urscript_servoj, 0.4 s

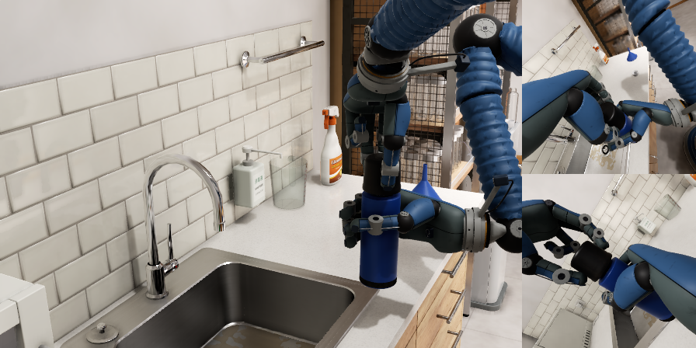R joints 111 -8 39 126 4 104 57, 593 133 250, 58 82 0, 82 -58 0, 8, tips 28 56 196, 37 97 197, 7 83 197, -22 87 192. L joints 149 33 42 116 136 31 174, 560 81 347, 0 0 -100, -54 84 0, 64, tips 27 -29 198, 42 -118 200, 11 -118 200, -19 -69 89. Torso joints 353. Camera 174 1207 743, 48 -82 -32, -87 -50 -3
servoj([1.9369, -0.1389, 0.6886, 2.2035, 0.0760, 1.8217, 0.9982]) # right
rq_move(242) # right
set_thumb([0.028, 0.056, 0.196]) # right
set_index([0.037, 0.097, 0.197]) # right
set_middle([0.007, 0.083, 0.197]) # right
set_ring([-0.022, 0.087, 0.192]) # right
servoj([2.6089, 0.5733, 0.7413, 2.0198, 2.3731, 0.5466, 3.0320]) # left
rq_move(150) # left
set_thumb([0.027, -0.029, 0.198]) # left
set_index([0.042, -0.118, 0.200]) # left
set_middle([0.011, -0.118, 0.200]) # left
set_ring([-0.019, -0.069, 0.089]) # left
set_torso([0.353])

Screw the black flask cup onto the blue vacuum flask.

servoj([1.9465, -0.1330, 0.6928, 2.2112, 0.0800, 1.8148, 0.9928]) # right
rq_move(255) # right
set_thumb([0.030, 0.069, 0.193]) # right
set_index([0.037, 0.090, 0.196]) # right
set_middle([0.007, 0.082, 0.197]) # right
set_ring([-0.021, 0.086, 0.192]) # right
servoj([2.6104, 0.5741, 0.7432, 2.0188, 2.3751, 0.5500, 3.0317]) # left
rq_move(174) # left
set_thumb([0.028, -0.053, 0.194]) # left
set_index([0.041, -0.106, 0.198]) # left
set_middle([0.011, -0.106, 0.197]) # left
